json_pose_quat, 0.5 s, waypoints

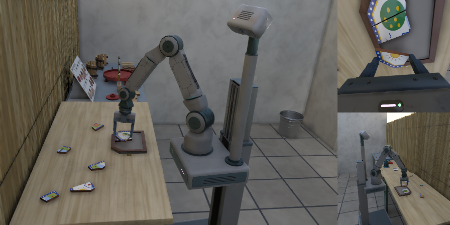R 412 -204 76, 11 13 -99, -97 24 -7, 78. Base. Camera 607 1358 895, -25 -88 -40, -97 25 6
{"arm": {"position": [0.412, -0.204, 0.076], "rotation": [0.082, -0.615, 0.784, 0.018], "gripper": 0.078}, "base": [0.000, 0.000, 0.000]}

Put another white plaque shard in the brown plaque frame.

{"arm": {"position": [0.417, -0.190, 0.065], "rotation": [0.121, -0.659, 0.734, 0.111], "gripper": 0.065}}
